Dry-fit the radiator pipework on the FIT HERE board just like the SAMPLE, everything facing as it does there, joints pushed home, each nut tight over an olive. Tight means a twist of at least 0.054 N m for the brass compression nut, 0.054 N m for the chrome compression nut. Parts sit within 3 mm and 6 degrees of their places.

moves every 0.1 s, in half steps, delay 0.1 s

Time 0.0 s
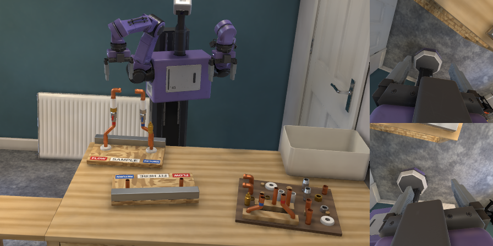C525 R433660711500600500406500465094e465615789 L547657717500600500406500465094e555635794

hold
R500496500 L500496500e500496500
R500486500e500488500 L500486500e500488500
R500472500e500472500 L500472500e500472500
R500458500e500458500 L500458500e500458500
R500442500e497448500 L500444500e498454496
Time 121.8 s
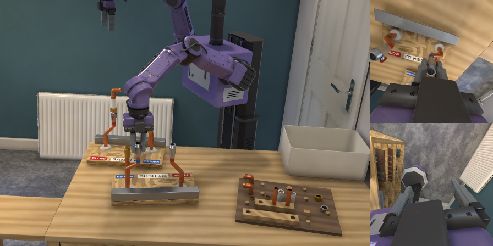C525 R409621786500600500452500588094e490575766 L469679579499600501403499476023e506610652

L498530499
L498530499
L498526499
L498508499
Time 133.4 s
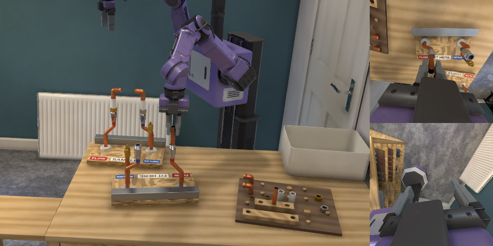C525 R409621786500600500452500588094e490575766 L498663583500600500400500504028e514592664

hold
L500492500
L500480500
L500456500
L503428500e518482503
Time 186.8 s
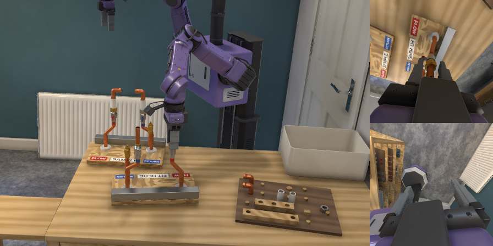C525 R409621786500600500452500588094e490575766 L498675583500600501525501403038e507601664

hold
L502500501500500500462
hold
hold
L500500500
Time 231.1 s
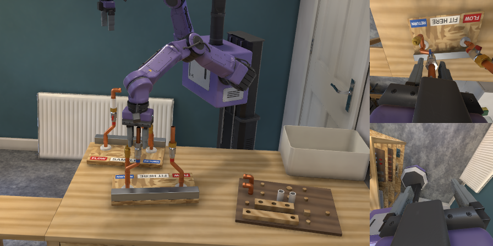C525 R409621786500600500452500588094e490575766 L469675579499600501600501508038e509606651

L500500500500346500500
L500500500500346500500
L500500500501346498500e490512507
L500500500501346498500
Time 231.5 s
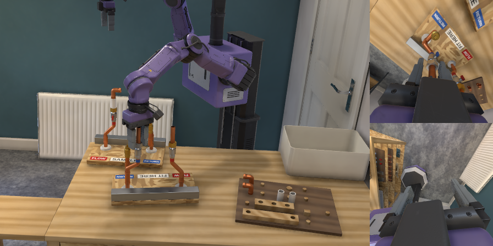C525 R409621786500600500452500588094e490576766 L469674579499600500558501582038e508607653

L500500500500346500500
L500500500500346500500
L502500501500346500500e492508507
L500498500500346500500
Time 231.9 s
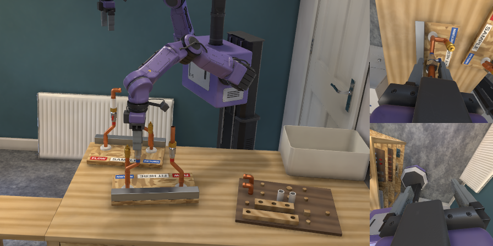C525 R409621786500600500452500588094e490575766 L469675579500600500485500599038e507608653

L500500500500346500500
L500500500500346500500e492508504
L500500500500346500500
L502500501500346500500
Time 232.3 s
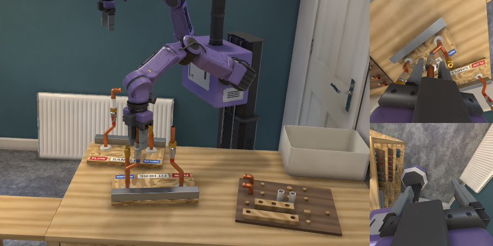C525 R409621786500600500452500588094e490575766 L469675579500600499410500543038e505610654

L500500500500346500500e496508502
L500500500500346500500
L500500500500346500500
L500500500500346500500e496508502
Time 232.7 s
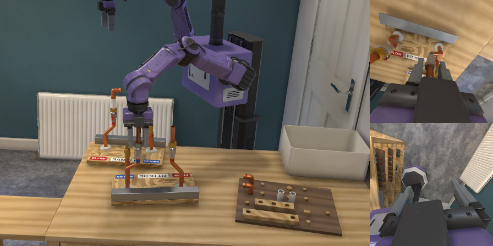C525 R409621786500600500452500588094e490575766 L469675579501600500409501458038e505611654

L500500500500346500500
L500500500500346500500
L499498502499358502500e496504502
L500500500500400500500
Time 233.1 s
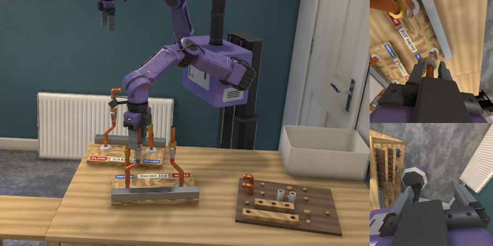C525 R409621786500600500452500588094e490575766 L469675579501600500463501407038e504612654

L500498500500446500500
hold
L500500500
hold
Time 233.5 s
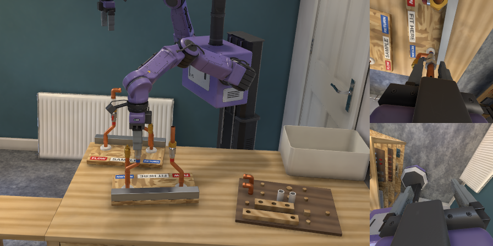C525 R409621786500600500452500588094e490576766 L469674579500600501507501400038e504612654

hold
hold
hold
L502502501
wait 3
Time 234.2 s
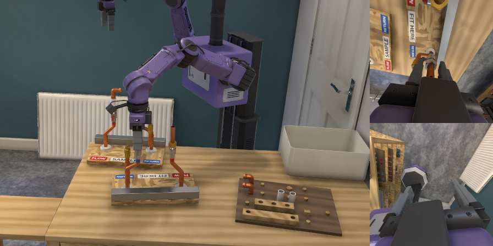C525 R409621786500600500452500588094e490576766 L469675579500600501507501400038e504612655

L500500500500500500462
hold
hold
hold
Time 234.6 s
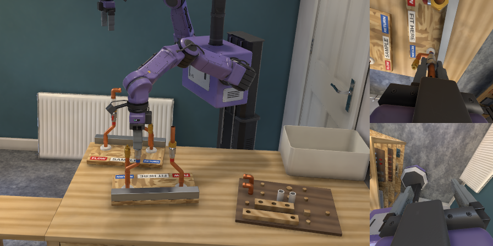C525 R409621786500600500452500588094e490576766 L469675579500600501507501400024e504612655

L500500500500510500500
L500500500500548500500
L500500500500590500500
L500500500500620500500e499498502
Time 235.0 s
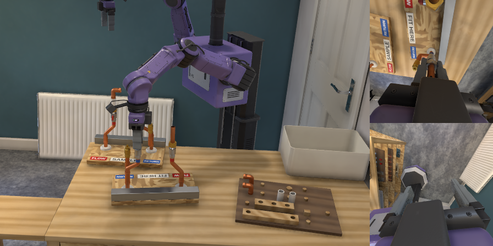C525 R409621786500600500452500588094e490576766 L469675579501600500494500400024e504612655

L500500500500626500500
L500500500500604500500
L501500498500578500500
L501500498500556500500
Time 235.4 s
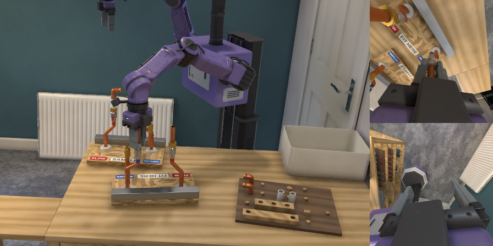C525 R409621786500600500452500588094e490575766 L469675579501600500434500425024e504611655

L501500498500548500500
L500500500500546500500
L500500500500552500500e499502502
L500500500500578500500
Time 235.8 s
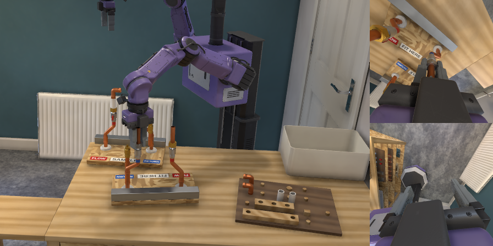C525 R409621786500600500452500588094e490575766 L469675579500600500416500446024e505611654

L500500500500598500500
L500500500500594500500
L500500497500574500500e500500500
L498500499500556500500
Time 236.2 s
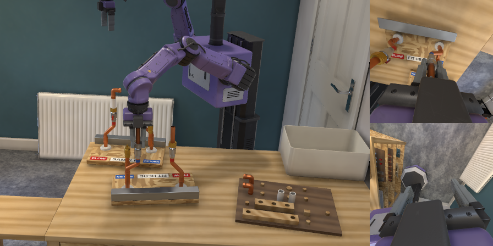C525 R409621786500600500452500588094e490575766 L469675579500600500400500497024e505610655

L498500499500548500500
L498500499500546500500
L500500500500542500500
L500500500500530500500
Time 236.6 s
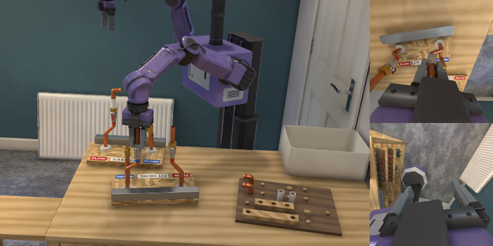C525 R409621786500600500452500588094e490575766 L469675579500600500402500521024e505610654

hold
hold
hold
L498500499500500500514
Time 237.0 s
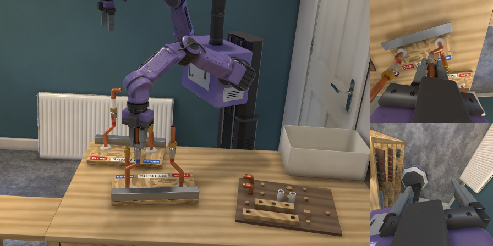C525 R409621786500600500452500588094e490575766 L469675579500600500405500531024e505610654

hold
hold
L503500500500476500500
L503500500500438500500
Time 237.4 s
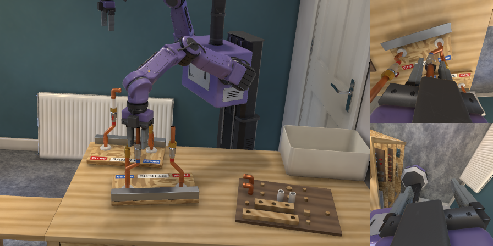C525 R409621786500600500452500588094e490575766 L469675579500600500404500529038e505610654

L503500500500404500500e495508504
L500500500500384500500
L500500500500378500500
L499500502500378500500
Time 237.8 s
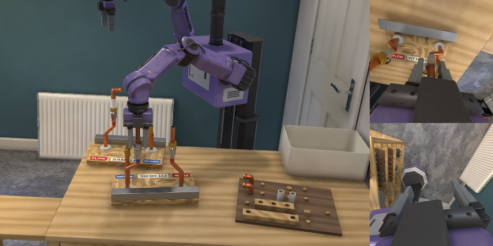C525 R409621786500600500452500588094e490575766 L469675579500600500402500480038e505611654

L500498500500402500500
L500498500500440500500
L500498500500474500500
hold
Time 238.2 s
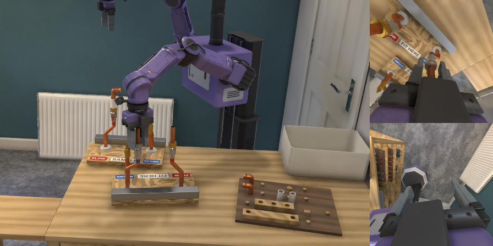C525 R409621786500600500452500588094e490575766 L469675579500600500425500434038e505611654

hold
hold
L500500500500500500462
hold
hold
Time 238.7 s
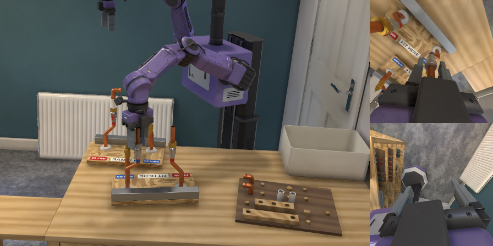C525 R409621786500600500452500588094e490575766 L469675579500600500426500433030e505611654

hold
L500500500500512500500e495506506
L500502500500554500500
L500502500500600500500
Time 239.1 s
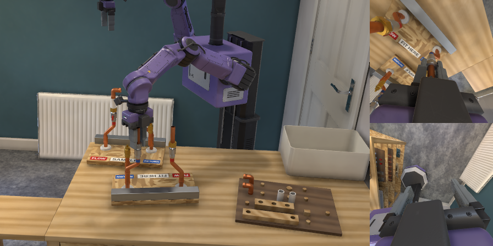C525 R409621786500600500452500588094e490575766 L469675579500600500425501434024e505611654

L500502500500634500500
L500502500500638500500e502498501
L500502500500600500500
hold
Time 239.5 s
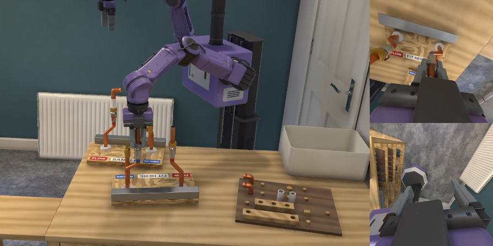C525 R409621786500600500452500588094e490575766 L469675579500600500400500499024e505610654

hold
L500502500500506500500
L501502498500502500500
hold
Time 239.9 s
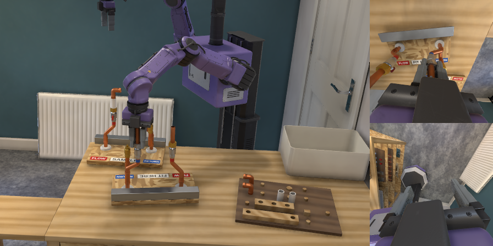C525 R409621786500600500452500588094e490575766 L469675579500600500401500514024e505610654

hold
L500502500500524500500
L500502500500562500500
L500502500500574500500
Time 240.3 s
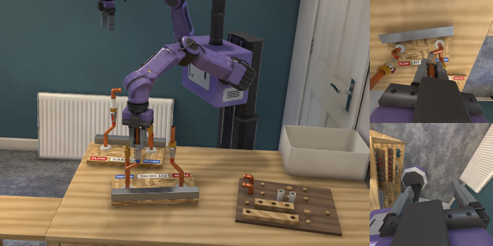C525 R409621786500600500452500588094e490575766 L469675579500600500402500520024e505610654

L500502500500556500500
hold
hold
hold
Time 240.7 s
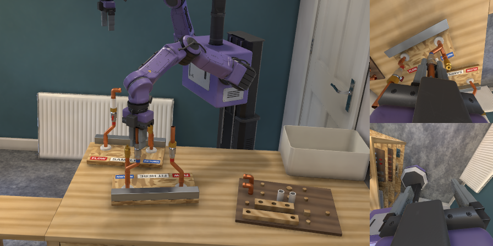C525 R409621786500600500452500588094e490575766 L469675579500600500412500548024e505609654

hold
L500502497500500500511
hold
hold
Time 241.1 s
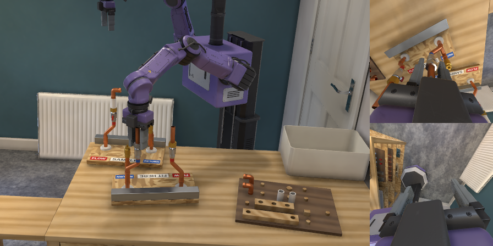C525 R409621786500600500452500588094e490575766 L469675579500600500412500548035e506610654

L500500500
L502496501
L502486501
L500470500
L500442500
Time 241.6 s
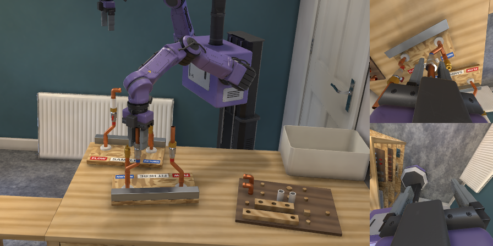C525 R409621786500600500452500588094e490575766 L469675579500600500412500548035e506609654

L500412500e517476497
L502382501
L506364502500498500500
L527356500500492500500
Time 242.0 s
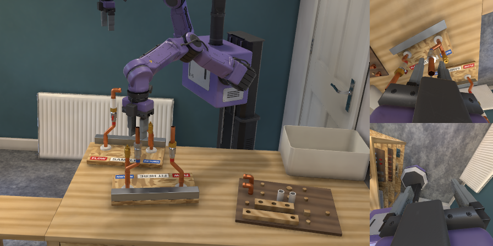C525 R409621786500600500452500588094e490575766 L469663579500600500412500548035e508606654

L557366497500484500500
L598400495500476500500e540442520
L631442495501472498500e531444538
L652486496501468498500e520452550
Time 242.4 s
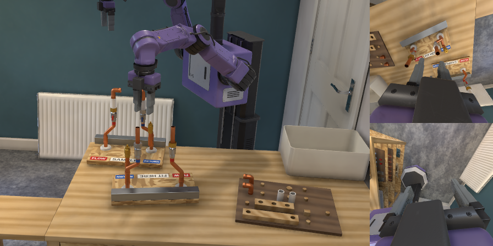C525 R409621786500600500452500588094e490575766 L476641579499600499409500542035e515597653

L660518496501466498500e516462546
L660542496500464500500e510474537
L657556497500464500500e507484525
L655566495500462500500e503492510
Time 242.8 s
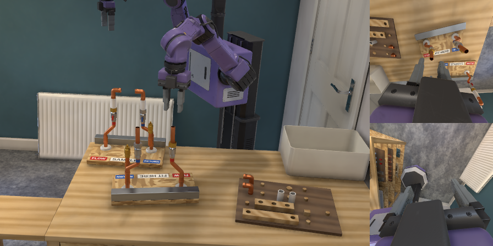C525 R409621786500600500452500588094e490575766 L501641578499600500403499524035e518590660

L652574496501460498500
L650580496500458497500
L648584495500458497500
L645586495500460497500e506514462
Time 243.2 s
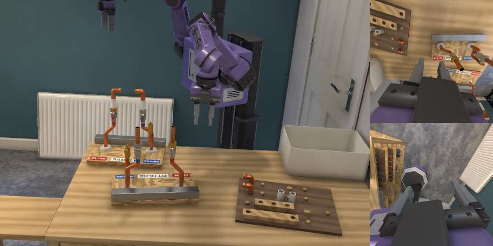C525 R409621786500600500452500588094e490575766 L529654577499600500400499499035e520589660

L642590496501460498500e508520449
L642592496500460497500e512524440
L640596496500462497500e521526431
L638598495498464499500e529530424
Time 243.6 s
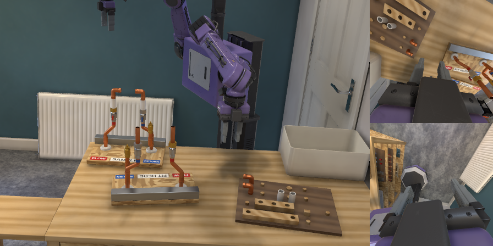C525 R409621786500600500452500588094e490575766 L549666577499600500402499479035e521591653

L637602497498466499500e536534417
L635604495498466499500e544540413
L632606496500470497500e553544412
L628608495500474497500e561550414
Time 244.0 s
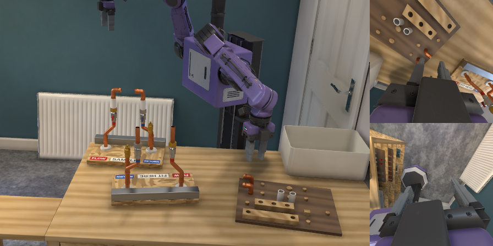C525 R409621786500600500452500588094e490575766 L571682576499600500408499460035e527596640

L617606497500480497500e564554420
L594592497498486499500
L566568499
L537540500
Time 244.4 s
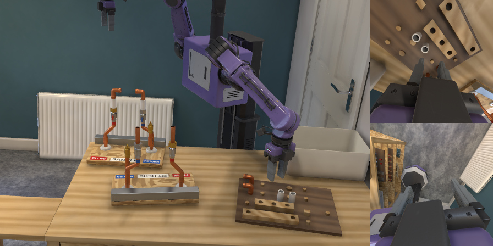C525 R409621785500600500452500588094e490575766 L590699576499600501414500449035e538604627

hold
hold
hold
hold
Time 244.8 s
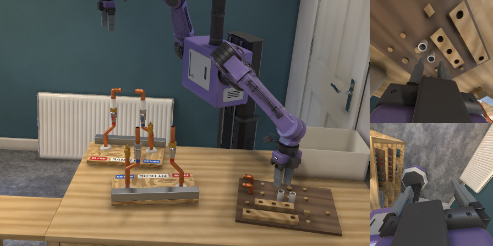C525 R409621786500600500452500588094e490575766 L595704576499600500415500448035e541606624

L501502498
L501512498
L501526498
L500542500
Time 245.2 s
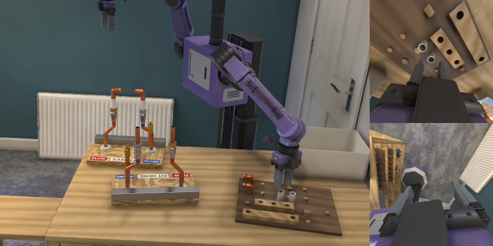C525 R409621786500600500452500588094e490575766 L595705575500600500415500448035e541606624

L500552500
L500548500
L500536500
L500520500e498516493
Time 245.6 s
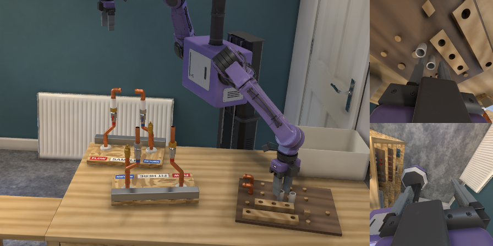C525 R409621785500600500452500588094e490575766 L595713575500600500415500448035e543610621

Le495510496
L500502500
hold
hold
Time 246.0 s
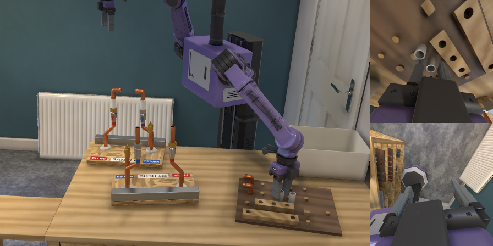C525 R409621786500600500452500588094e490575766 L595715575500600500415500448035e543612620

L500500500500500500465
hold
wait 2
L500498500
L502488501
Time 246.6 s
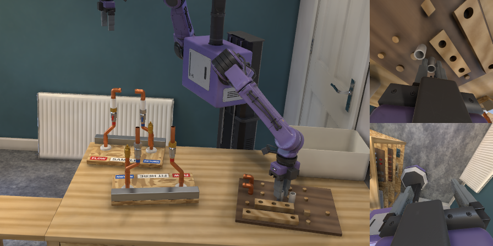C525 R409621786500600500452500588094e490575766 L595715575500600500415500448020e543612620

L500472500
L497442500
L490412500500502500500
L470388503500508500500e464446548
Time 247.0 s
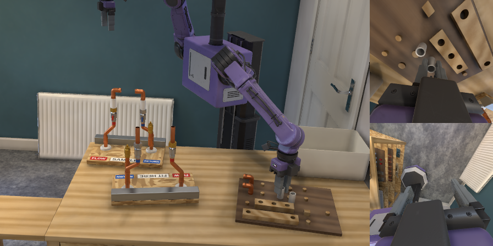C525 R409621785500600500452500588094e490575766 L594709575500600500415500448020e542610622

L444374506500514500500e451442563
L415370507501518498500e440442575
L395370507503522500500e438444584
L382376508503526500500e442450589
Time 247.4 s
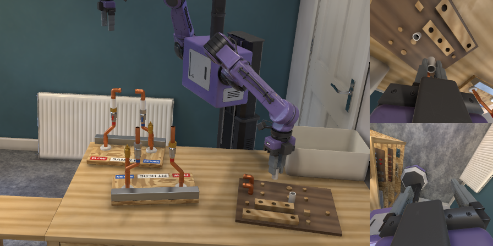C525 R409621786500600500452500588094e490576766 L585689576500600499411500454020e535600631

L374384509502528501500e446458590
L367392508502530501500
L361398509502530501500
L356404510502530501500
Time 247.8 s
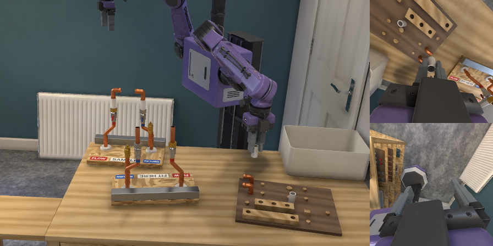C525 R409621786500600500452500588094e490575766 L565670577500600499405500469020e525593645

L353410511502530501500e472482571
L348418510502530501500e475490561
L344426509502530501500e478496551
L338434510502528501500e483498540
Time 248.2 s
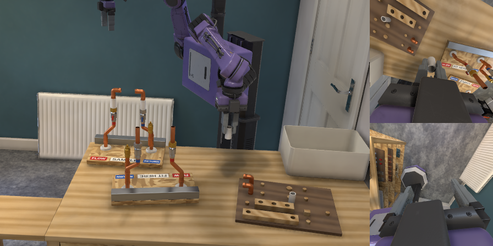C525 R409621786500600500452500588094e490575766 L541656578500600500401500485020e520589658

L336444510500526500500e486502529
L334458512500524500500e484508518
L338472510500520500500e481514506
L364488509500514503500e481516499
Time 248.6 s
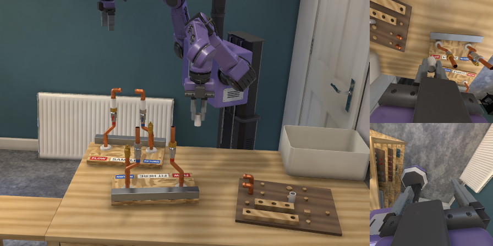C525 R409621786500600500452500588094e490576766 L515646580501600499400501499020e518589664

L396500505
L439506505
hold
L492502501
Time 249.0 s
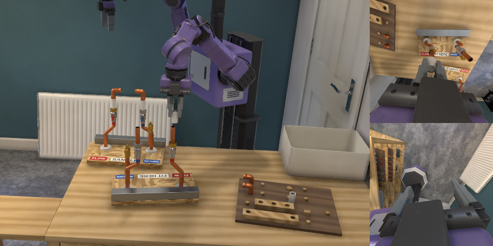C525 R409621786500600500452500588094e490575766 L499646581500600500400500504020e515592663

hold
hold
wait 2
L500506510
L500514520
